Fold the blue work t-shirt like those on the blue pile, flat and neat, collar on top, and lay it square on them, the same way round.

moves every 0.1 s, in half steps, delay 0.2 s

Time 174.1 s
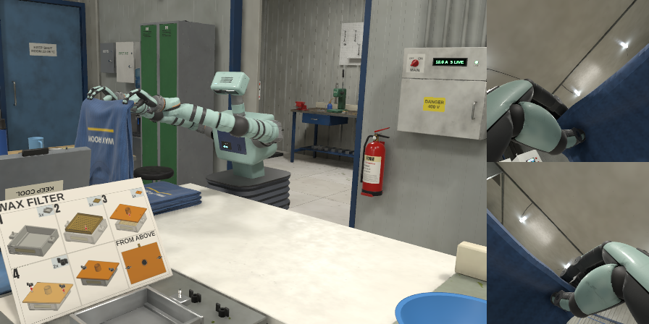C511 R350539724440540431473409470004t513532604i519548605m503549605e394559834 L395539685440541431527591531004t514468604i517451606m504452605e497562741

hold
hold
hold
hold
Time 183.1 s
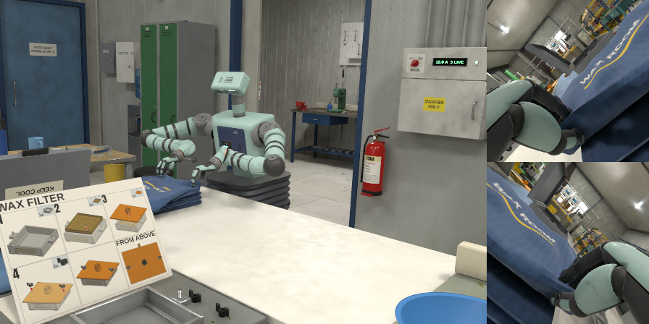C511 R409630790469588465442453434004t513531604i518547605m503548604e377597868 L451630750470589465559546567004t514469604i517452605m504452605e536602733

hold
hold
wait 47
R501498503499500502500t502518492 Lt501482492
Rt501513495i499492497m500497499 Lt500487495i500508497m500503499
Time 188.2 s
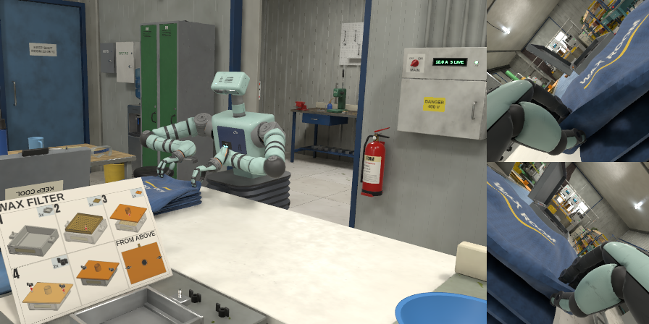C511 R409630791469588465442453434004t513531604i518547605m503548604e377598868 L451630751469588465558547566004t514469604i517452605m504452605e536603733

Rt500503498i499499499m500501500 Lt499497499i501502499m500499500
Rt500498500i499503500m500502501 Lt499502500i501497500m500497500
Rt500497500i499503500m500502501 Lt499503500
Ri500502500m500502501 Li500498500
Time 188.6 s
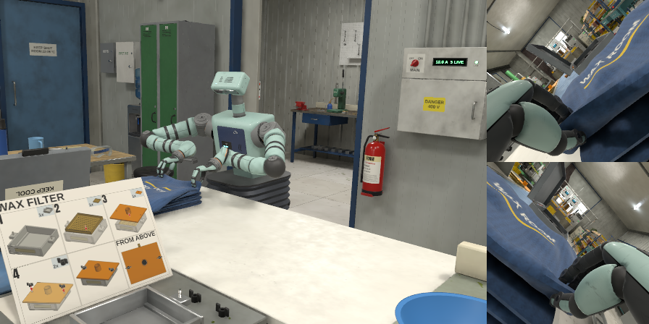C511 R409630791469588464442453434006t513530604i518548605m503549604e377598868 L452630751469588465558547566006t514470605i517452605m504451605e536603733

Rt500496500i500504500m500504500 Lt499503499i500496500m500497500
R503496503 L503496503t499504499
R505496504t500497500 L504496506m500497500
R506496505t500497500i500503500m500503500 L506496507t500503500i500497500m500497500
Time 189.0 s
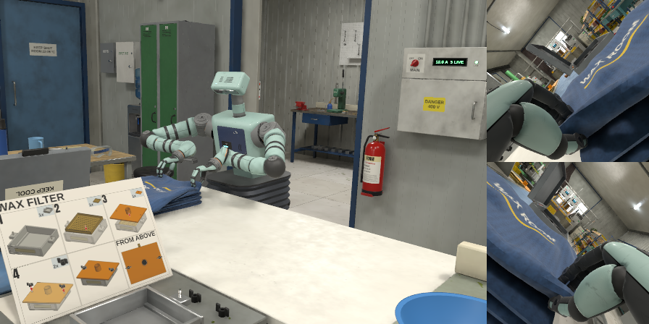C511 R409630791469588465442453434014t513526605i518553605m503553605e377598868 L452630751469588465558547566014t513474604i518448605m504448605e536603733

R506496505t500497500i500503500m500503500e499494497 L506496507t500503500i500496500m500496500
R505496504t500496500i500504500m500504500 Lt500504500i500496500m500496500
R504496506 L505496504i500497500m500496500
R506498507t500496500i500504500m500504500 L506498507t500504500i500496500m500496500
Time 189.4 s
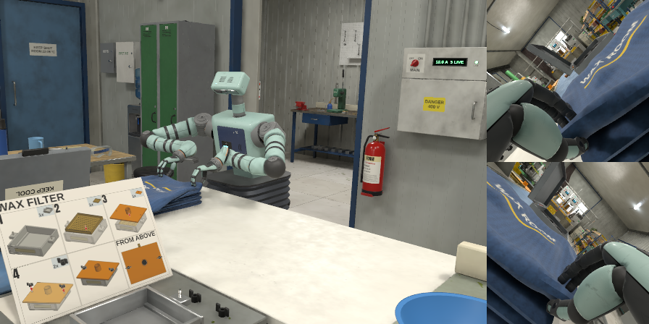C511 R410630792469588464442453434022t512522605i518557605m503557605e377598867 L452630752469588465558547566023t512478604i518443605m504443605e536603734

L504496506m500496500
R505496504t500495500i500505500m500505500 L504496506t500505500i500495500m500496500
R506496507t500497500i500502500m500503500 L504496506i500497500
R506496507t500495500i500505500m500505500 L505496504t501505500i500495500m500495500
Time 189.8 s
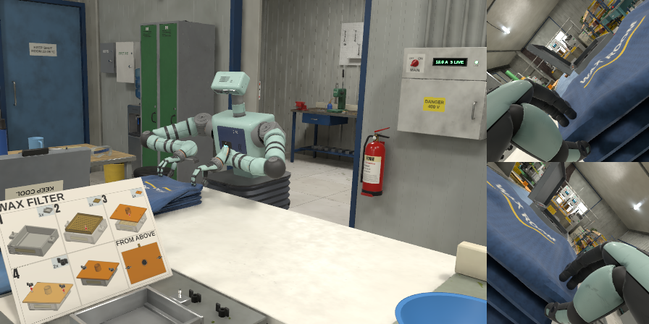C511 R410630792469588465442453434029t512518604i518560605m503560605e378598868 L453630752469588465558547566030t512482604i518439605m504439605e537604734

R505496504t500497500i500502500m500502500 L505496504i500497500m500497500
R505498504t500494500i500506500m500505500 L504496506t500505500i500495500m500495500
R505498504t500498500i500502500m500502500 L504496506i500497500m500498500e495498497
Rt500494500i500506500m500506500 Lt500506500i500495500m500495500e496496498
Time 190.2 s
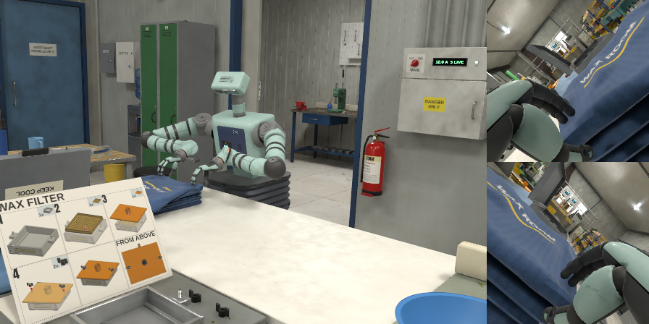C511 R411630793469588464442453434040t512513605i518566605m503566605e378599868 L454630753469588465558547566041t513487604i518434605m504434605e537605734

R503496503
hold
hold
hold
